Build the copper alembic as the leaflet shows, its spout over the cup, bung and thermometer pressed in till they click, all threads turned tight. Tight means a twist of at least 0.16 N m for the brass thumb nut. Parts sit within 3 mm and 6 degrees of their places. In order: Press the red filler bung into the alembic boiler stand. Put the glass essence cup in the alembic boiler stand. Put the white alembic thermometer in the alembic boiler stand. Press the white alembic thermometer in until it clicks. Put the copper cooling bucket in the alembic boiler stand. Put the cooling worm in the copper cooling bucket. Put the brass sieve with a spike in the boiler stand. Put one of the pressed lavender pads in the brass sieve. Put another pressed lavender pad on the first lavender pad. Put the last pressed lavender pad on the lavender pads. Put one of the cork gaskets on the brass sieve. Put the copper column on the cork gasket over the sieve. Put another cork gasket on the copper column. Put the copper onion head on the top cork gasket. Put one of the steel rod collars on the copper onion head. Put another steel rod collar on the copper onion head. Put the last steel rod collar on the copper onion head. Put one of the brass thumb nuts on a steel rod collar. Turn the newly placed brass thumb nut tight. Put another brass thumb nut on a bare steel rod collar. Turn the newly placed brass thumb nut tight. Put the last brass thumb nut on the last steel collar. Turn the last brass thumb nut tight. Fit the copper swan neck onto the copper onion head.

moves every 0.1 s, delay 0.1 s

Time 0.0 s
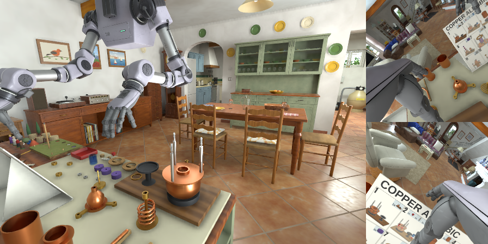C514 R345551390500600500448500415096t515488623i526605624m505606625r484606622l460602603e368489492 L446545400500600500552500585096t515512623i526395624m505394625r484394622l460398603e499501491

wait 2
Rr501490501l500498501
Rr504458494l505476507
Rr505437467l511447495
Rr503449447l512440467
Rr501477457l507462454
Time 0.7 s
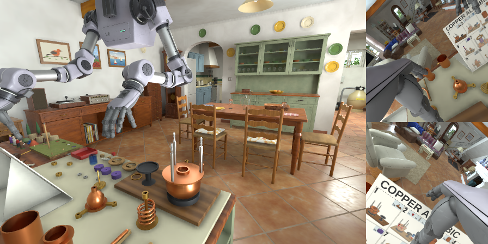C514 R345551390500600500448500415096t515488623i526605624m505606625r488563614l466574610e368489492 L446545400500600500552500585096t515512623i526395624m505394625r484394622l460398603e499501491

Rr500496479l501490466
Rr500499493l499502485
Rr500500495l500501494
R500494497l500500496
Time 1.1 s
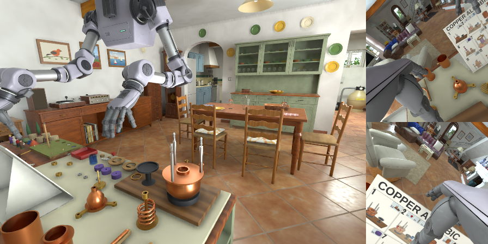C514 R345551390500600500448500415096t515488623i526605624m505606625r489539569l473538562e368489492 L446545400500600500552500585096t515512623i526395624m505394625r484394622l460398603e499501491

R499483491r500501498
R497470484
R497460479
R497455477
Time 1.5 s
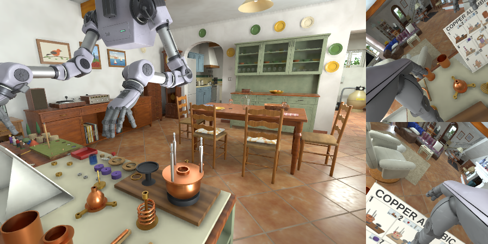C514 R344544387500600500448500415096t515488623i526605624m505606625r489540566l473538559e367487489 L446545400500600500552500585096t515512623i526395624m505394625r484394622l460398603e499501491

R496455476
R496462481
R498470485
R500484492
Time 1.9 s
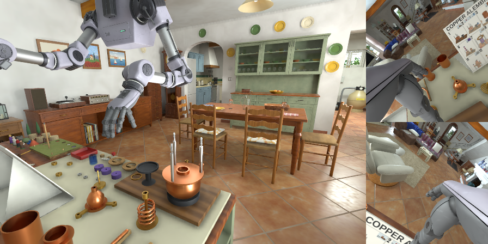C514 R343525377500600500447500415096t515488623i526605624m505606625r489540566l473538559e364476479 L446545400500600500552500585096t515512623i526395624m505394625r484394622l460398603e499501491

R500494496
hold
hold
hold
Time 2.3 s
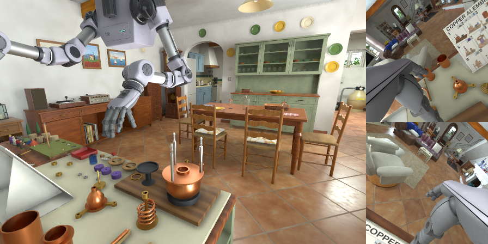C514 R343522375500600500448500415096t515488623i526605624m505606625r489540566l473538559e363475478 L446545400500600500552500585096t515512623i526395624m505394625r484394622l460398603e499501491

R499500500
R495501501498502500500
R488504502496505500500
R480507503493509500500
R473509504490512500500
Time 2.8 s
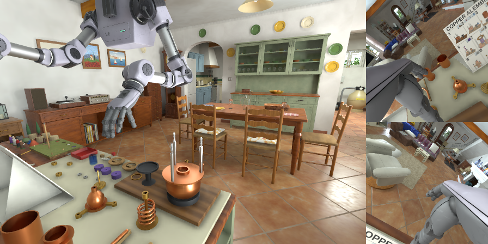C514 R340523376500600496444497417096t515488623i526605624m505606625r489540566l473538559e363476479 L446545400500600500552500585096t515512623i526395624m505394625r484394622l460398603e499501491

R465510507487514500500
R459511511484516500500
R454510514481517500500
R449508519478518500500
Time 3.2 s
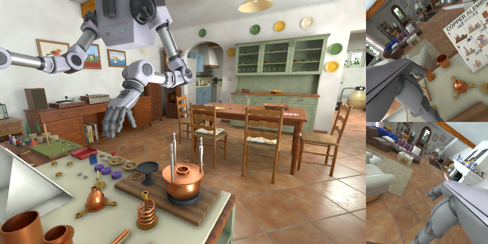C514 R322527379496596473426479436096t515488623i526605624m505606625r489540566l473538559e359485489 L446545400500600500552500585096t515512623i526395624m505394625r484394622l460398603e499501491

R447505525475518501500
R447500531473516502500
R446494539470512505500
R447484545470505511500
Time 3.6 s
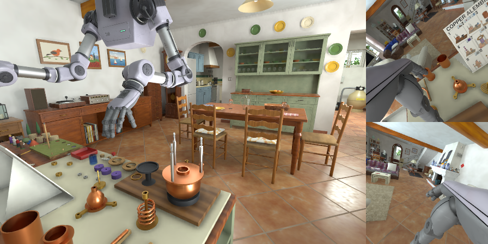C514 R299527390484579441416458467096t515488623i526605624m505606625r489540566l473538559e353496506 L446545400500600500552500585096t515512623i526395624m505394625r484394622l460398603e499501491

R455475545474497519500
R464468543480490527500
R477467540488484533500
R490468539494479538500
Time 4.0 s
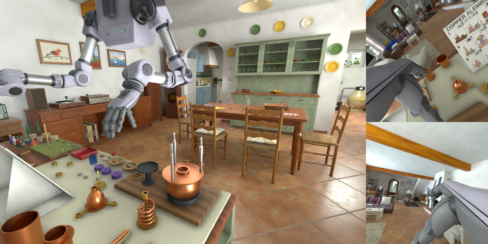C514 R283514408471550418440424475096t515488623i526605624m505606625r489540566l473538559e344502528 L446545400500600500552500585096t515512623i526395624m505394625r484394622l460398603e499501491

R503473539498474540500
R516482540503471539500
R526493542507468536500
R531505546511466533500
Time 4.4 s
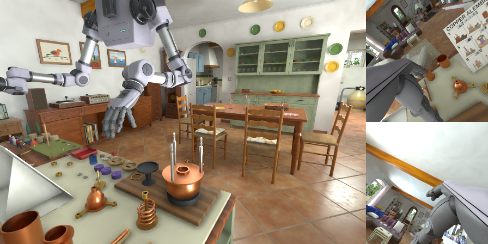C514 R289506424482539410502408460096t515488623i526605624m505606625r489540566l473538559e334500548 L446545400500600500552500585096t515512623i526395624m505394625r484394622l460398603e499501491

R533515551515464531500
R532524558518464529500
R527529564521465526500
R521531570524466524500
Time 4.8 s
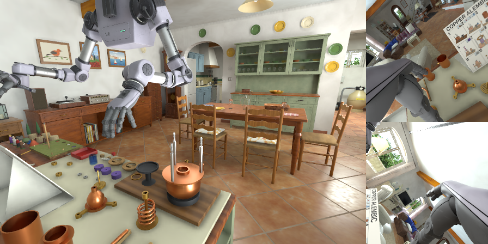C514 R304515448506559419558432455096t515488623i526605624m505606625r489540566l473538559e324492566 L446545400500600500552500585096t515512623i526395624m505394625r484394622l460398603e499501491

R513530573526468522500
R506527575527469520500
R500521573526473517500
R494515571526476515500
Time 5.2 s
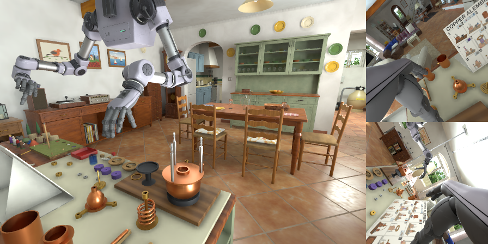C514 R308527480514587452589468468096t515488623i526605624m505606625r489540566l473538559e316481578 L446545400500600500552500585096t515512623i526395624m505394625r484394622l460398603e499501491

R490509565524479513500
R488504556522482512500
R488500548520485510500
R488498540517488508500
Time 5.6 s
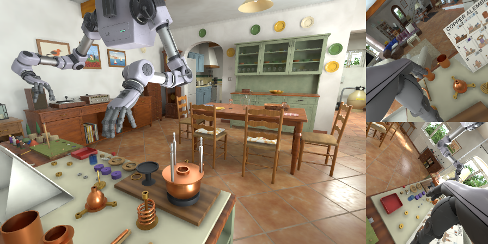C514 R304530506506599485599492487096t515488623i526605624m505606625r489540566l473538559e311472584 L446545400500600500552500585096t515512623i526395624m505394625r484394622l460398603e499501491

R489496531513491506500
R492497522509493505500
R496498512505496503500
R498499505
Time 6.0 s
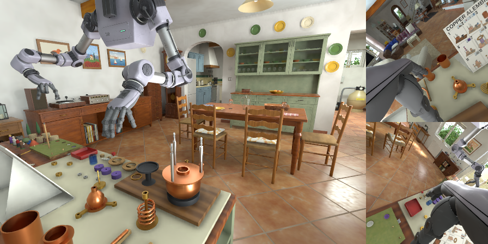C514 R300529516500600499600500496096t515488623i526605624m505606625r489540566l473538559e309468585 L446545400500600500552500585096t515512623i526395624m505394625r484394622l460398603e499501491

R499499501501500500500
hold
hold
R503505504t500501500i500499500m500499500 L491492498497500504500
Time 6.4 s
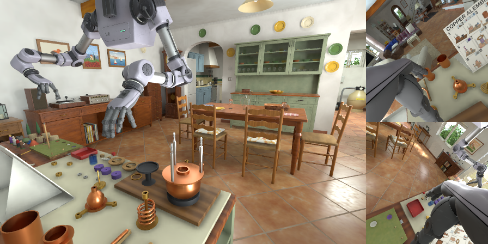C514 R300529517500600500600500496096t515488623i526605624m505606625r489540566l473538559e309468585 L446545400500600500552500585096t515512623i526395624m505394625r484394622l460398603e499501491

R505510509m500498500 L481483497494500509500
R506513511t500504501i500496501m500495500 L472473496491500513500
R505512509t500507501i499493501m500492500 L468465495488500516500
R503507505t500510501i499490501m500490500 L467459495487500518500
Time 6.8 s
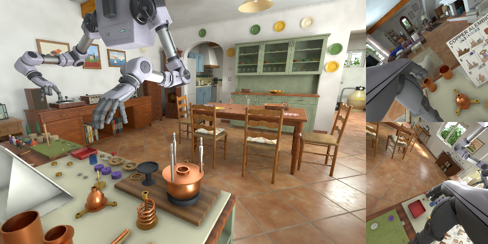C514 R302533520500600500600500496094t515492624i525601625m505601625r489540566l473538559e311468588 L435534398483598488551519584096t515512623i526395624m505394625r484394622l460398603e495503494

Rt500511500i499489500m500489500 L470457496487500518500
R500500500t500511500i499490500m500489500 L473454496487500518500
Rt500511500i499490500m500489500 L476453497487499518500
Rt500511500i499490500m500489500 L481452499488498518500
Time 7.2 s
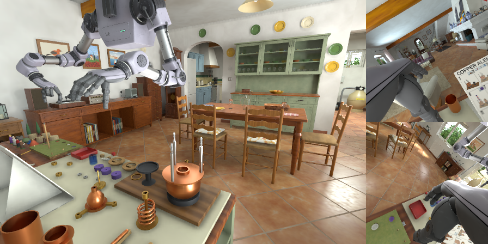C514 R303534521500600500600500496066t515506624i524587626m505587625r489540566l473538559e311468589 L422515396459586470542547578096t515512623i526395624m505394625r484394622l460398603e489504498

Rt500511500i499490500m500489500 L484454500488498517500
Rt500511500i499490500m500489500 L489462501490499514500
Rt500510500i500495500m500495500 L493474501493499509500
Rt500502500i500495500m500495500 L497486500496500505500
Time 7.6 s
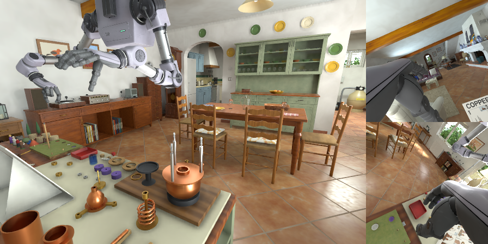C514 R303534521500600500600500496043t515518624i523576626m505575625r489540566l473538559e311468589 L417500396445573459530563572096t515512623i526395624m505394625r484394622l460398603e485505501

Rt500502500i500496500 L499495500499500502500
Rt500502500
Rt501513497i499493498m500494498r500500498l500500498
Rt500501500i500499500m500499500r500501500l500499500
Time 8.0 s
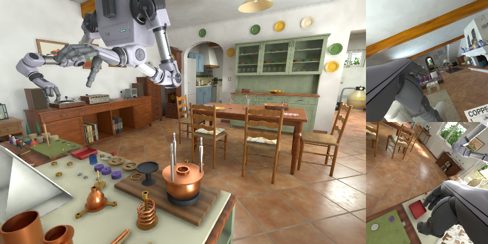C514 R303534521500600500600500496031t516524624i523570625m505570625r489540566l473538559e311468589 L416497396443571458528565571096t515512623i526395624m505394625r484394622l460398603e485505502

Rt499498500i500501500m500501500r500500501l500500501 B499506503
Rr500500501 B496516508
R502501499 B493528513
L502500499 B489538518
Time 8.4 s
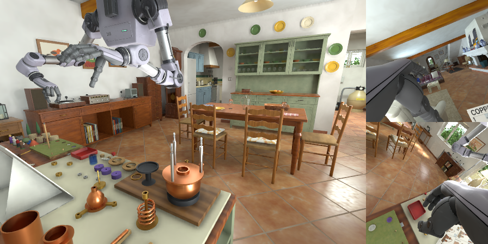C514 R306534518500600500600500498034t515522624i523571625m505571625r489540566l473538560e313467587 L422497394444571457527565571096t515512623i526395624m505394625r484394622l460398603e487505502

B487547522
B485555527
B483562530
B482564531
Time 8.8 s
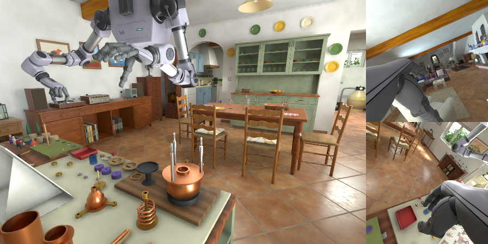C514 R328534504500600500600500505034t515522624i523571625m505571625r489540566l473538560e328468574 L452497389447571453522565573096t515512623i526395624m505394625r484394622l460398603e508505500

B481567532
B481567532
B482563530
B484558528
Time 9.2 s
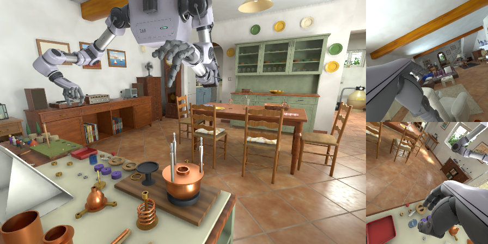C514 R362534486500600500599500515034t515522624i523571625m505571625r489540566l473538560e357468555 L496497384452571448515565575096t515512623i526395624m505394625r484394622l460398603e544505501

B486552526
B488543521
B491534516
B494523511
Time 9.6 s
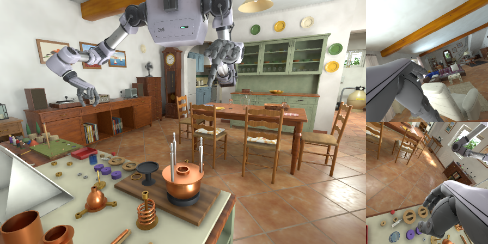C514 R383534477500600500598500521034t515522624i523571625m505571625r489540566l473538560e375468545 L524497384455571445510565575096t515512623i526395624m505394625r484394622l460398603e564505504

B497512506
hold
hold
hold
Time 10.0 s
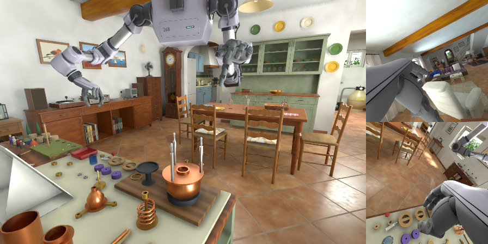C514 R386534476500600500598500522034t515522624i523571625m505571625r489540566l473538560e377468544 L528497384456571445509565575096t515512623i526395624m505394625r484394622l460398603e567505504

hold
R502510504
R503521509
R506534516
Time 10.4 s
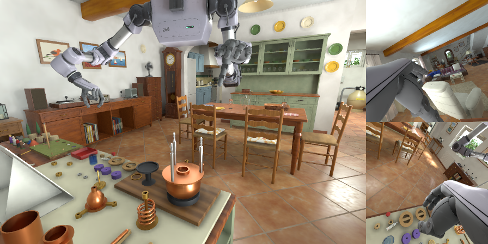C514 R387538478500600500598500522034t515522624i523571625m505571625r489540566l473538560e379470545 L528497384456571445509565576096t515512623i526395624m505394625r484394622l460398603e567505504

R507540520
R508543523
R508544524
R508544524
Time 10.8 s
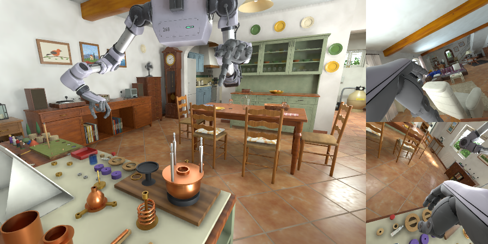C514 R390553485501600500598499522034t515522624i523571625m505571625r489540566l473538560e387478548 L528497384456571445509565576096t515512623i526395624m505394625r484394622l460398603e567505504

R508545523
R508545521
R507546519
R505548515
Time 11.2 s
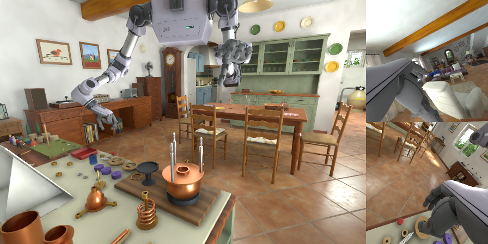C514 R393575496501600500598499522034t515522624i523571625m505571625r489540566l473538560e402489549 L528497384456571445509565576096t515512623i526395624m505394625r484394622l460398603e567505504

R504548511
R503547507
R502544504
R500534502500499501500
